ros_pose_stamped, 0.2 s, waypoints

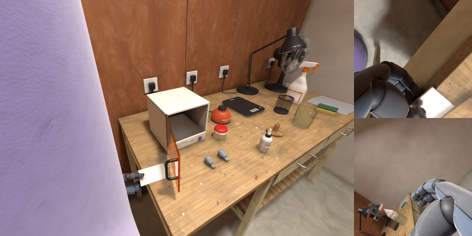R 446 -76 312, 48 88 0, 87 -48 -12, 83, tips 17 -11 104, 26 92 107, 7 92 107. L 243 445 -2, 99 -15 0, 0 -1 100, 19, tips 17 -23 106, 26 -58 106, 7 -58 106. Camera 183 79 475, 42 74 -53, 87 -50 0
right_pose: {position: {x: 0.4455, y: -0.0757, z: 0.3122}, orientation: {x: -0.629, y: -0.323, z: -0.587, w: 0.394}}
right_gripper: {position: 0.0826}
right_thumb: {thumb_x: 0.0167, thumb_y: -0.0108, thumb_z: 0.1042}
right_index: {index_x: 0.0263, index_y: 0.0917, index_z: 0.1066}
right_middle: {middle_x: 0.0072, middle_y: 0.0917, middle_z: 0.1066}
left_pose: {position: {x: 0.2431, y: 0.4453, z: -0.0022}, orientation: {x: 0.538, y: 0.460, z: 0.462, w: 0.534}}
left_gripper: {position: 0.0194}
left_thumb: {thumb_x: 0.0169, thumb_y: -0.0228, thumb_z: 0.1055}
left_index: {index_x: 0.0263, index_y: -0.0578, index_z: 0.1063}
left_middle: {middle_x: 0.0072, middle_y: -0.0578, middle_z: 0.1063}

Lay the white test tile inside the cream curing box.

right_pose: {position: {x: 0.4455, y: -0.0755, z: 0.3123}, orientation: {x: -0.628, y: -0.323, z: -0.588, w: 0.394}}
left_pose: {position: {x: 0.2432, y: 0.4452, z: -0.0021}, orientation: {x: 0.538, y: 0.459, z: 0.462, w: 0.535}}
left_gripper: {position: 0.0115}
left_thumb: {thumb_x: 0.0170, thumb_y: -0.0268, thumb_z: 0.1055}
left_index: {index_x: 0.0263, index_y: -0.0538, index_z: 0.1063}
left_middle: {middle_x: 0.0072, middle_y: -0.0538, middle_z: 0.1063}
